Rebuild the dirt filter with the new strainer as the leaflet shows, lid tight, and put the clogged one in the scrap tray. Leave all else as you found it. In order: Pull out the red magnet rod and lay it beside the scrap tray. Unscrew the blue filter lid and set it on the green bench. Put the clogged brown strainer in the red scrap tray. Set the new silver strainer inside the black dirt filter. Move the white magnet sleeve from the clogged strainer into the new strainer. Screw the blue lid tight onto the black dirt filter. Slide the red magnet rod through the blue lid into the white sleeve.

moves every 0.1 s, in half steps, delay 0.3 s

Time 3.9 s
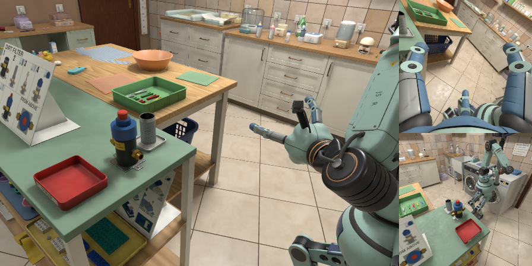C531 R557577384491523597600504509142t500418647i571541647m429541647e609513378

hold
R500496500
R500486500e502486500
R500474500e502472498
R500464500e502462496
R500456500e504458498
R500446500e508456501
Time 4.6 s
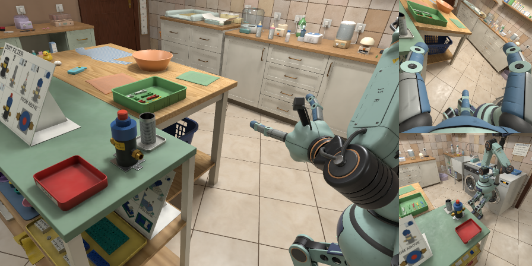C531 R557572384491523597600504509142t500418647i571541647m429541647e610510378

R500450500e506458501
R500458500e502460500
R498460500e502460498
R498460502e500460498
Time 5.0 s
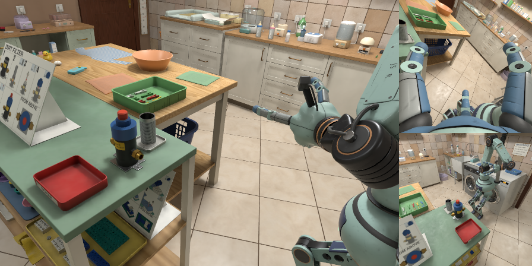C531 R557562384491523597600504509142t500418647i571541647m429541647e611501378

R500458502e500458498
R500460500e500458496
R498460500e500458496
R498458500e500456496
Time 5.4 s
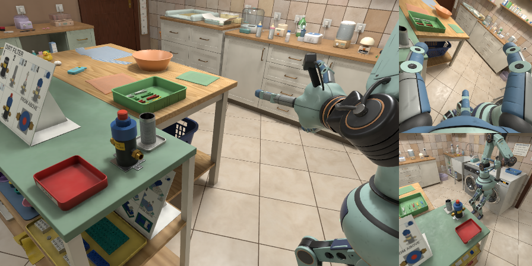C531 R557553384491523597600504509142t500418647i571541647m429541647e611492378

R500460500500500502500e500456496
R500462500e499454494
R500462500500500500500e499454492
R500466500e499454490
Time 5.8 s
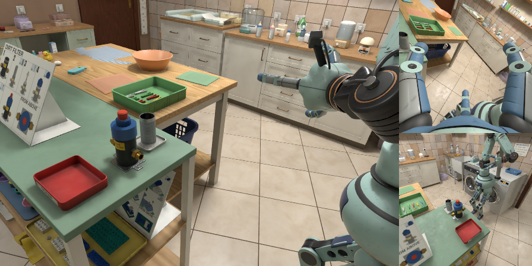C531 R557544384490522597600505509142t500418647i571541647m429541647e611482377

R500478500e497458488
R502490500500500498500e497476490
R502500498
hold
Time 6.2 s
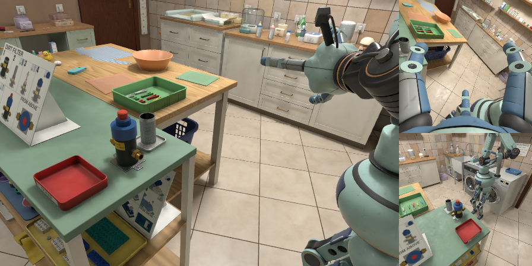C531 R557537384490522597600505509142t500418647i571541647m429541647e611472375

R504496498
hold
hold
B503501502
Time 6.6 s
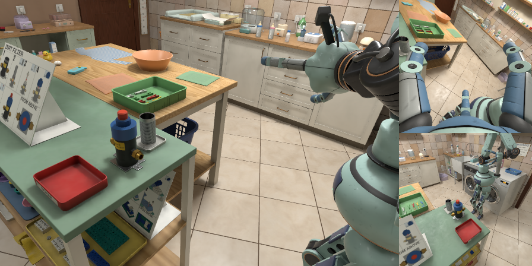C531 R557537383490522597600504509142t500418647i571541647m429541647e611471374

B512505508
B523511516
B533516523
B542520530
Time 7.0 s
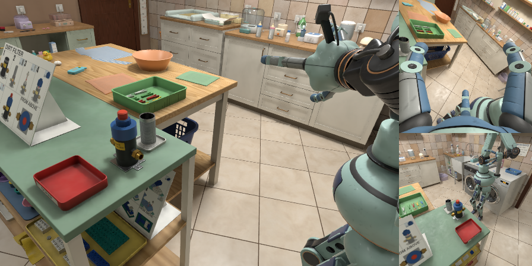C531 R556537383489522597599504510142t500418647i571541647m429541647e609471375

B549524535
B554526539
B557527540
B557528540
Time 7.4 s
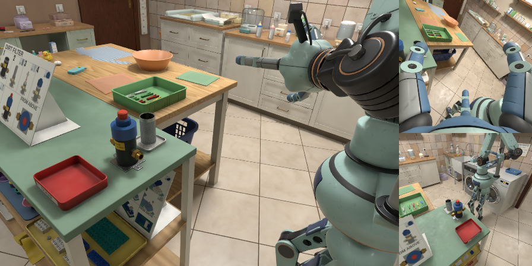C531 R538537380481522596598504519142t500418647i571541647m429541647e592471376

B555527540
B550525537
B545522533
B537518526
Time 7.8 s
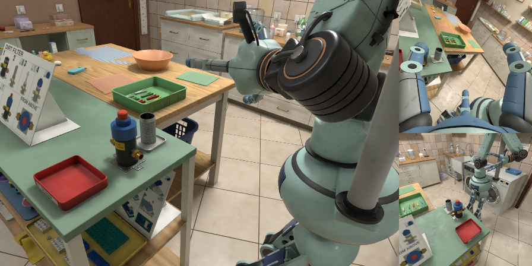C531 R512537372470522593595504530142t500418647i571541647m429541647e567471375

B527513519
B517508512
hold
hold
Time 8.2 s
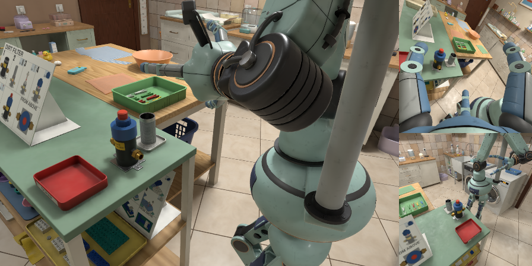C531 R496537365462522590592503538142t500418647i571541647m429541647e551471372

R504500502t500501500i499500500m501500500 B500500500
R493502511495502507500t500512500i490494500m510494500
R477506523488504514500
R466508538477510525500t500510499i491495499m509495499
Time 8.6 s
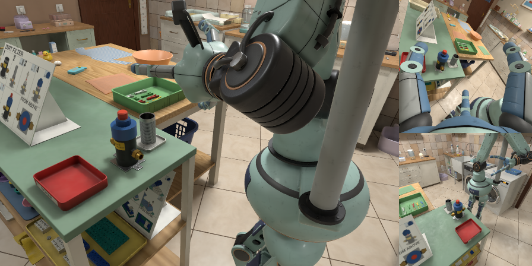C531 R496537364461522589592504539142t500418647i571541647m429541647e549471372

R461510549464514536500t500507499i491495499m509495499
R458512553455518544500t500506500i490495500m510494500
R458512553452524550500t500505500i490494500m510494500
R458512551448532553500t500506500i489494500m511494500
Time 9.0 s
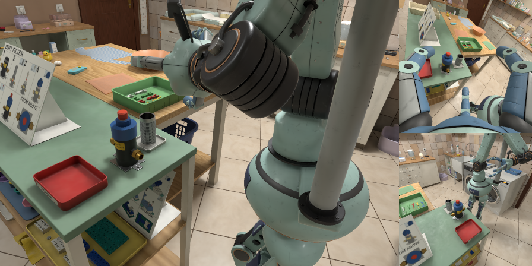C531 R489539372463531587592527530119t500432646i558533647m442534647e549470378

R461514547446534553500t500507500i490494500m510494500
R463514545448538553500t500508500i490494500m510494500
R465512544448544551500t500509500i490494500m510494500
R465512542447548549500t500509500i490494500m510494500
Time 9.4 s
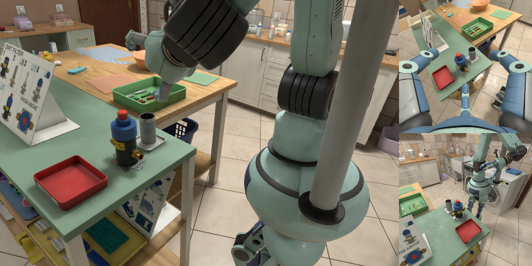C531 R479543384466552579572568486091t500441646i544526647m456525647e551467389

R465514542447552547500t500509500i490494500m510494500
R467516540449554544500t500511500i490494500m510494500
R467514540451558542500t500512500i496497500m505498500
R467514540452562538500t500512500i496497500m505498500
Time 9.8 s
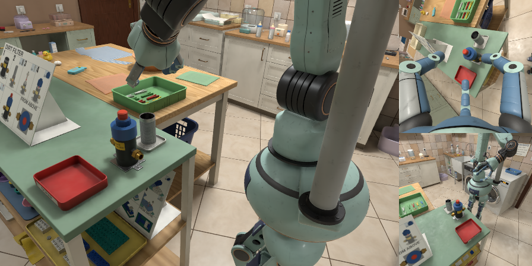C531 R472546393471567568536573443069t500451647i534520647m466519647e554466395

R467518540454564534500t500512500i497498500
R467520540455566529500t500506499i489494497m511493497
R468520540457570527500t500504500i498500500m501499500
R468520538460572523500t500508498i491495497m509495497
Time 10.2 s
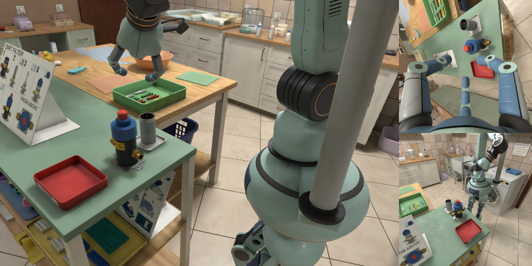C531 R465550401478582552482549415049t500466647i528515647m473516647e554466398

R466522538462572521500t500501500i504502501m496502501
R465526540464572516500
R467530542463574512500t500497501
R467534540467574508500
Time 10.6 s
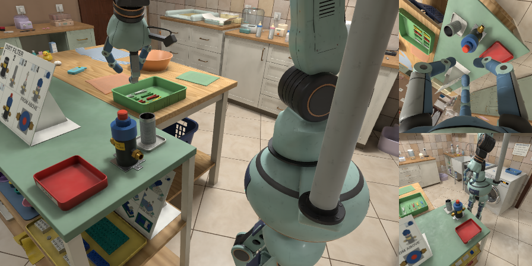C531 R457556411486594532426512434036t500472646i522513645m478513645e548467400

R467540540468574504500
R467548540472572501500
R470554538476566499500
R479556527481554496500
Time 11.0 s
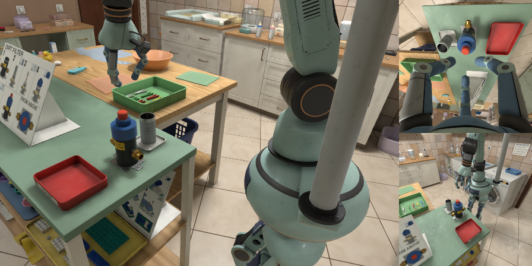C531 R451563418494599515403498477043t500470646i526515646m475515646e537471404

R488556516485542496500
R495546507492524499500
R498532502
R500516500500502500500
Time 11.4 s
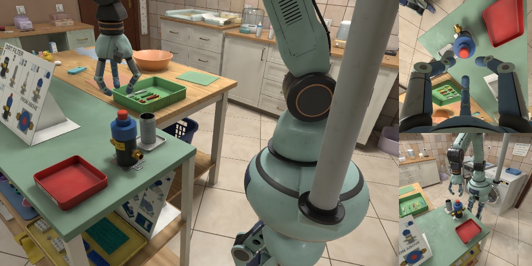C531 R446575424500600501402500520044t500470646i526515646m474515646e525477409

hold
hold
hold
R506514501
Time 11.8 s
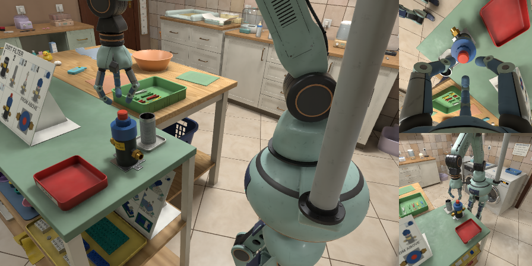C531 R446580424500600500403500524044t500470646i526515646m474515646e523479410

R509532505
R507546505
R502552502
R500544500
R500530500
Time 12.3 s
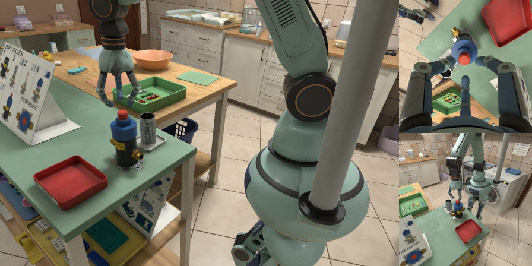C531 R447586425500600500403500524044t500470646i526515646m474515646e522479410

R500514500
hold
R500500500
Rt500511500i490495500m510494500
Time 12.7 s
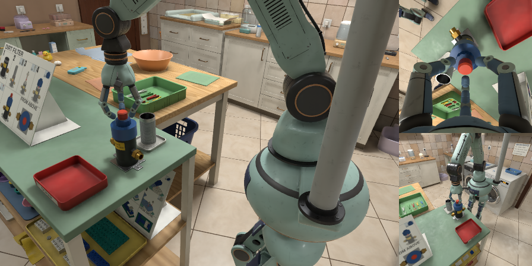C531 R447593425500600500403500524044t500470646i526515646m474515646e519482411

hold
Rt500512500i490494500m510494500
Rt500503500i498498500m502499500
Rt500505497i494496496m507496496
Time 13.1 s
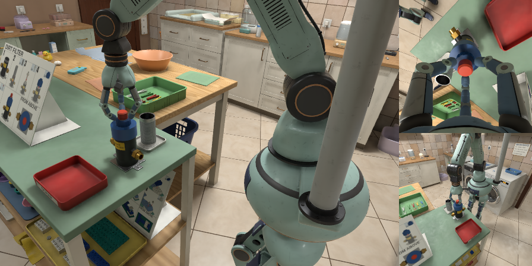C531 R447593425500600500403500524029t500478647i520512647m481511647e519482411

Rt500510494i487492492m514492491
Rt500514493i483490490m518489489
Rt500511495i487493493m514492492
Rt500510495m513492493
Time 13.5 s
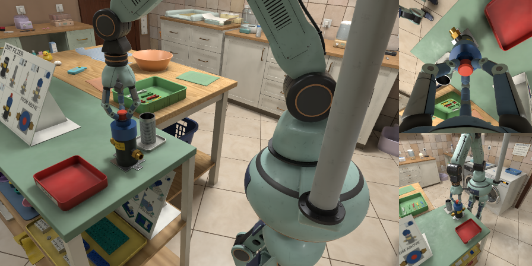C531 R447593425500600500403500524025t500480646i518510646m482510646e519482411

hold
hold
R500482500
R500462500
R502438500
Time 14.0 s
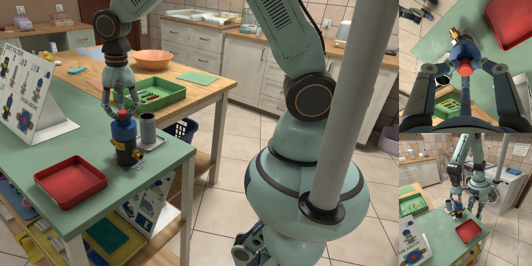C531 R447593425500600500403500524024t500480646i517510646m483510646e519482411

R502420500t500511495i486494493m514491492
R500410500t500513494i484492492m516490491
R500408500t500515493i482491490m518489489
R498412498500508500500i481490489m519488488
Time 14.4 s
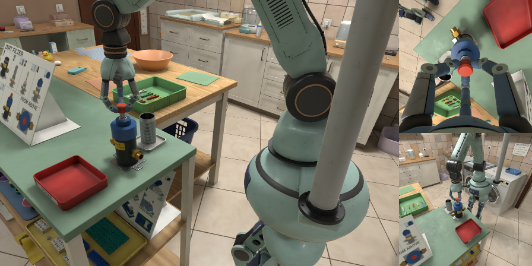C531 R447583425500600500403500524024t500480646i517510646m483510646e524478410

R492422499500518500500
R478446501500530498500m519488489
R460476501500542498500
R446508502500560500500
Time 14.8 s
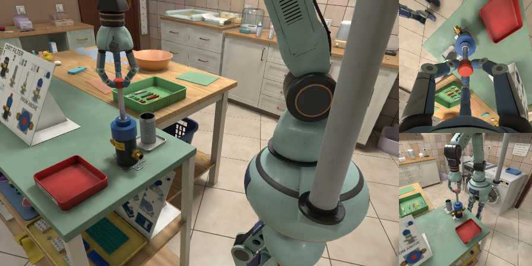C531 R447563425499600500404499528024t500480646i517510645m483510646e529475409

R440530501500576500500
R444542501500586500500
R450548502500592500500
R456550501500596500500
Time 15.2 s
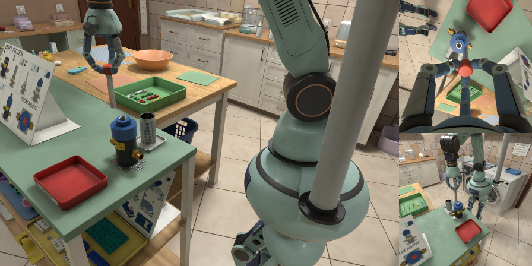C531 R436562425500600500427500568023t500480646i517510645m483509646e520481410

R460552501500596500500
R464554500500594502500
R466556502500594502500
R468560502500594500500
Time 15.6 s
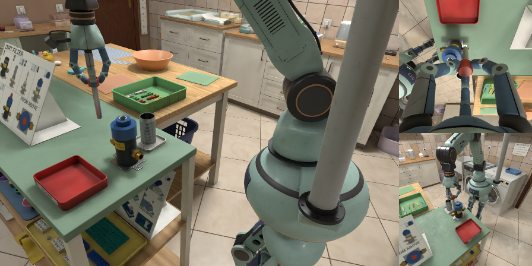C531 R427571426501600500480500598023t500480646i517510645m483509646e509489411

R470564502500592500500
R474570499500586500500
R480574500502578500500
R486574500502562500500
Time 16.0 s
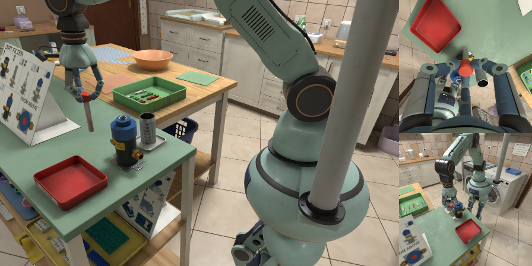C531 R419584426500600500549500587023t500480646i517510645m483509646e501498412

R492568499500540502500
R498552500500520502500
R500534502
R502516500500500500500
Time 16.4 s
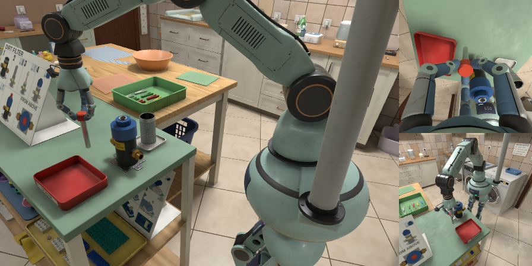C531 R415601426501600500586499551023t500480646i517510645m483509646e495506413

hold
hold
hold
R500500500
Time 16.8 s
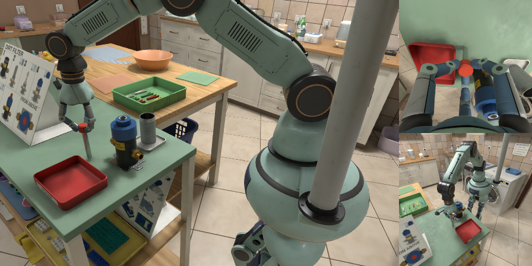C531 R415607426500600500588500547023t500480646i517510645m483509646e494508413

R500502500i482491490
R500504500
R500504500
R500506500
R500508500
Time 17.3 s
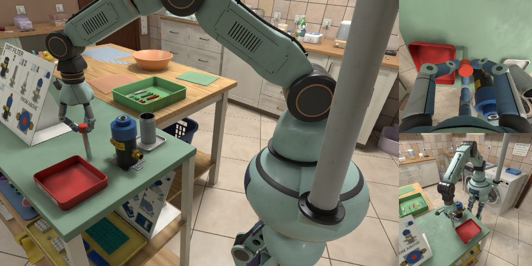C531 R415608426500600500588500547023t500480646i517510645m483509646e493508413

R500508500
R500508500
R500498500
hold
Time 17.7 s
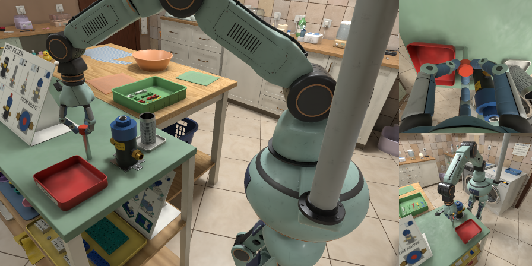C531 R415609426500600500588500547023t500480646i517510645m483509646e493509413

R500500500
hold
hold
hold
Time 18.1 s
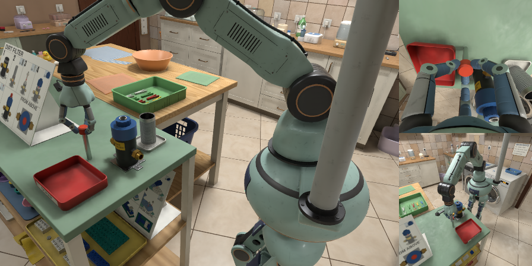C531 R415609426500600500588500547023t500480646i517510645m482509646e493509413

Rt500508497i491495496m510494495
Rt500501500i499500500m501500500
Rt500498500i502501500m498501500
Rt500496500i503502500m497502500
Rt500492500i507504500m494504500
Rt500492500i507504500m493504500
Rt500495500m495503500
Ri502501500
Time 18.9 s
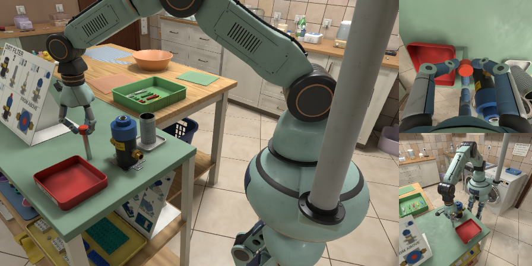C531 R415609426500600500588500547030t500477646i519511646m480511646e493509413

Ri501501501
hold
hold
R500486500
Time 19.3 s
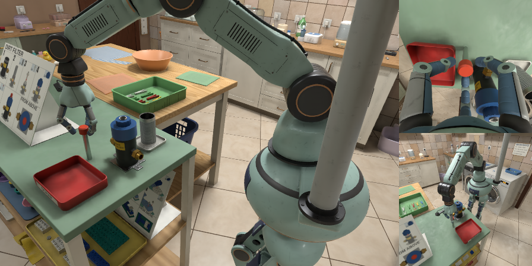C531 R415609426500600500588500547044t500470646i526515646m474515646e493509413

R502468500t500493500i506503500m494504500
R506446499500504500500t500481501i516509500m484509501
R516432500500508500500t500479501i518510500m482511501
R540432499500516500500t500485500m487508500
R566438498500526500500
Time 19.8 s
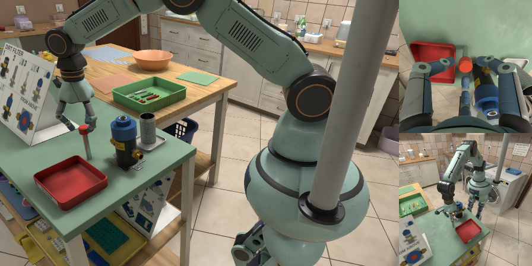C531 R416602426500600500589500546058t500463647i531518647m468518647e495505413

R586452498500532498500
R597470499500534498500
R591492499500530498500
R578510499500524498500
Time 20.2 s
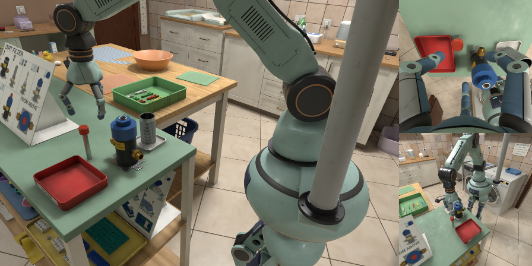C531 R429589426500600500596500529087t500448647i544526647m456526647e508490412

R554530500500516498500
R530546500500508498500
R512558501500504498500
R502562500
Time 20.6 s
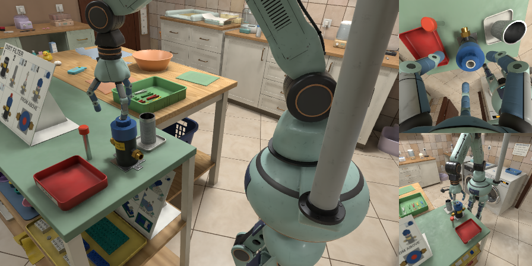C531 R446591425500600500599500511088t500448647i545526647m455526647e519482411

R500552500
R500532500
R500514500
R500504500
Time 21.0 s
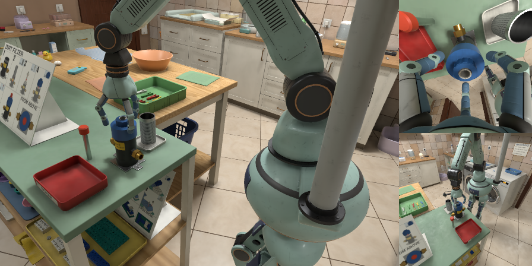C531 R447603425501600500600499509088t500448647i545526647m455526647e514485412

hold
Rt500512500i490494500m510494500
hold
Rt500512500i490494500m510494500
Rt500505499i494497499m506496499
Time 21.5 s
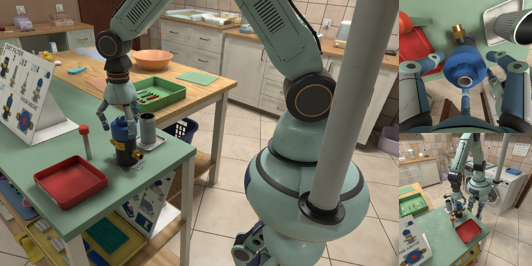C531 R448605425500600500600500510084t500450647i543525647m457525647e513486412

Rt500517496i479488494m521487494
R500500500t500529490i466480485m535479485
Rt500532489i462478482m538477482
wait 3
Ri463477483
hold
R500496500
hold
hold
R500496500500486502500
R500496500500470502500
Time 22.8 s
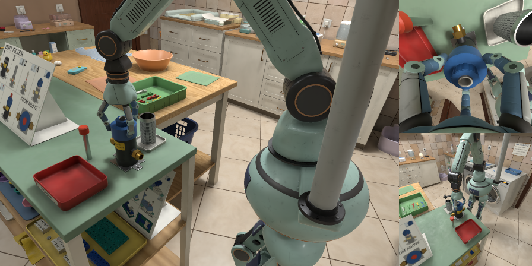C531 R447605425500600500600500510071t500457646i537522646m463522646e513486412

R500496500500452500500
R500496498500432500500i466475483m539479483
R502496498500410500500
R502496498500396502500
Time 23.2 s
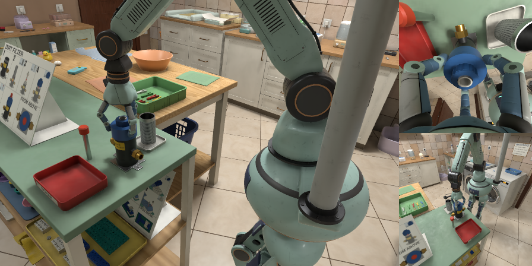C531 R447605425500600500593500536070t500457646i535523646m461521646e513486412

R502496500500390502500
R502496500500388500500
R502496500498388500500
R502496500498390500500
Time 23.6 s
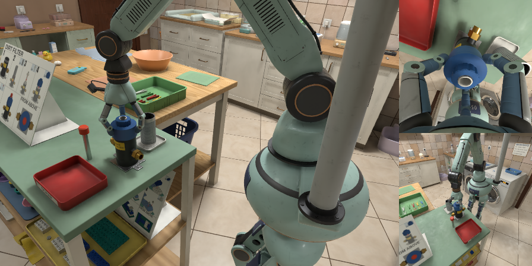C531 R447605425500600500551500586070t500457646i537522646m463522646e513486412

R502496500500388502500
R502496500500390502500
R502496500498388500500
R502496500498390500500
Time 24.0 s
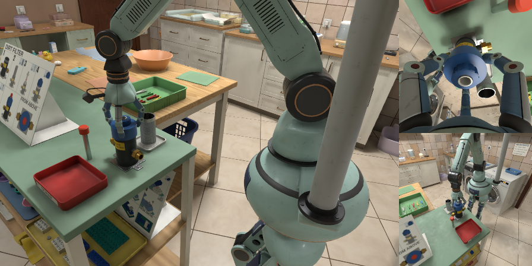C531 R447605425500600501459499591070t500457646i537522646m463522646e513486412

R502496500498392500500
R502496500500390500500
R502496502500390500500
R502496502498390500500
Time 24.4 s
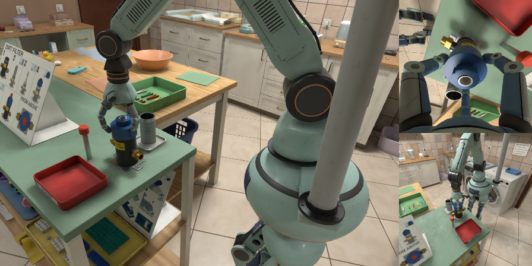C531 R447605425500600500409500541070t500457646i537522646m463522646e513486412

R500496502498390500500m536476483
R500496502500392500500
R500496502500388500500
R500496502500390500500
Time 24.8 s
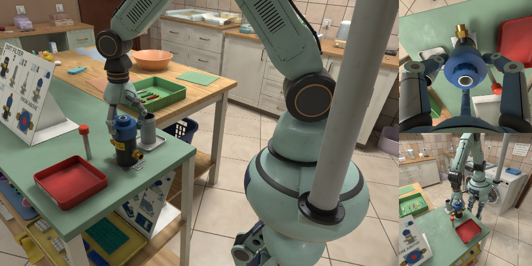C531 R447605425500600500408500460070t500457646i537522646m463522646e513486412

R500496502500390500500
R500496502500388500500
R500496502500390500500
R500496502500390500500
